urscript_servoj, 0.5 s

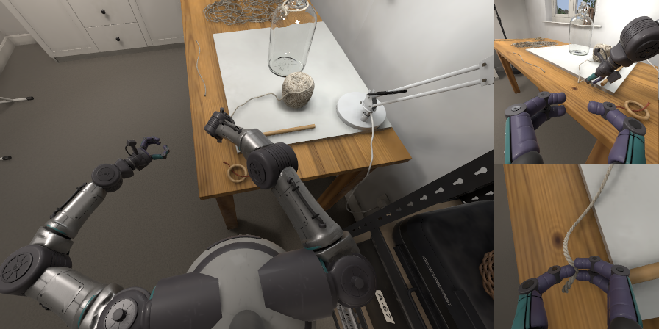R joints 105 -17 22 42 -45 -41 149, 519 -12 791, 52 -3 -85, -19 -98 -8, 0, tips 0 -7 85, 8 3 85, -8 2 86. L joints 73 65 99 100 -29 -17 19, 444 161 883, 63 -75 -19, -77 -64 0, 21, tips 0 17 84, 8 -15 85, -8 -15 85. Torso joints 192. Camera 44 -12 1412, 47 -9 -88, -19 -98 0
servoj([1.8376, -0.2917, 0.3901, 0.7315, -0.7874, -0.7120, 2.5945]) # right
rq_move(255) # right
set_thumb([0.000, -0.007, 0.085]) # right
set_index([0.008, 0.003, 0.085]) # right
set_middle([-0.008, 0.002, 0.086]) # right
servoj([1.2687, 1.1410, 1.7293, 1.7375, -0.5108, -0.2951, 0.3310]) # left
rq_move(192) # left
set_thumb([0.000, 0.017, 0.084]) # left
set_index([0.008, -0.015, 0.085]) # left
set_middle([-0.008, -0.015, 0.085]) # left
set_torso([0.192])

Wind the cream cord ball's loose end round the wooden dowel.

servoj([1.7637, -0.2847, 0.4452, 0.6863, -0.6650, -0.7810, 2.7175]) # right
set_thumb([0.000, -0.001, 0.081]) # right
set_index([0.008, -0.002, 0.083]) # right
set_middle([-0.008, -0.003, 0.083]) # right
rq_move(191) # left
set_thumb([0.000, 0.017, 0.085]) # left
set_middle([-0.008, -0.015, 0.084]) # left
